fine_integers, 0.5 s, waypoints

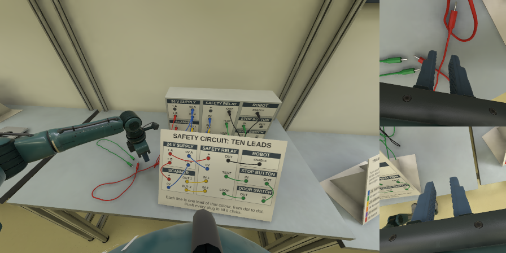R 337 -417 361, 42 0 -91, 1 -100 1, 22. L 483 238 81, 4 -4 -100, -81 -58 -1, 20. Base. Head 5 40. Camera 114 7 585, 76 6 -64, 8 -100 0
33675,-41688,36090,30638,172,6792,2230,48278,23815,8096,27778,-14290,763,1963,0,0,0,849,6990

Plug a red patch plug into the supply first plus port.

33676,-41685,36090,30637,170,6790,2230,47178,23841,2705,28001,-13915,813,1963,-1,2,-1,855,6990
